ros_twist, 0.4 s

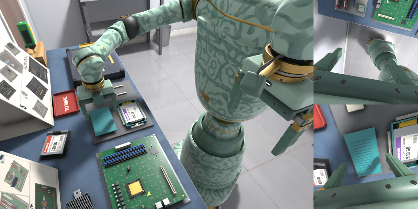R 574 -59 64, -1 0 -100, -100 0 1, 93. L 324 340 304, 0 0 -100, 0 -100 0, 110. Base. Camera 602 496 588, -30 -67 -68, -92 40 2

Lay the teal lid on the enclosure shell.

right_twist: {linear: {x: 0.001, y: 0.000, z: -0.014}, angular: {x: 0.00, y: 0.00, z: 0.00}}
right_gripper: {position: 0.093}
left_twist: {linear: {x: 0.000, y: 0.000, z: 0.000}, angular: {x: 0.00, y: 0.00, z: 0.00}}
left_gripper: {position: 0.110}
cmd_vel: {linear: {x: 0.000, y: 0.000}, angular: {z: 0.000}}
